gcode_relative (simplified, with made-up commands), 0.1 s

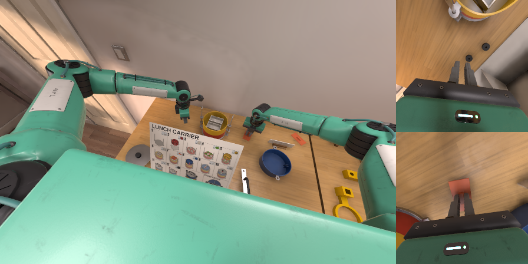R 639 -186 20, 0 0 -100, -27 -96 0, 11. L 565 205 132, -1 0 -100, -93 -37 0, 13. Base. Camera 125 18 740, 52 13 -84, 25 -97 0

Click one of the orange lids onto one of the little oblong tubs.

T1 G91 G1 X0.7 Y1.2 Z7.0 A0.0 B0.0 C0.0 S0.0
